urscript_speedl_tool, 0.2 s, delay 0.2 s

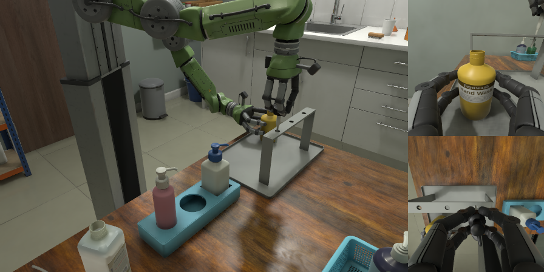R 200 325 737, 1 100 0, -67 0 -75, 5, tips 19 -9 146, 18 12 147, -18 12 146, -18 -8 146. L 229 494 973, 73 7 -68, -68 0 -73, 59, tips 18 38 146, 18 -37 146, -18 -37 146, -18 38 146. Base. Camera 558, -1 48 87, 100 2 0

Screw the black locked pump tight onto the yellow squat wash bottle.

speedl(in_tool([-0.040, -0.080, -0.045, 0.00, -0.01, -0.59]), a=5) # right
rq_move(255) # right
set_thumb([-0.003, 0.009, -0.008]) # right
set_index([0.000, -0.005, -0.005]) # right
set_middle([0.000, -0.005, -0.010]) # right
set_ring([0.000, 0.005, -0.005]) # right
speedl(in_tool([0.000, 0.000, 0.000, 0.00, 0.00, 0.00]), a=5) # left
rq_move(166) # left
set_thumb([0.000, 0.000, 0.000]) # left
set_index([0.000, 0.000, 0.000]) # left
set_middle([0.000, 0.000, 0.000]) # left
set_ring([0.000, 0.000, 0.000]) # left
set_base([0.000, 0.000, 0.00])
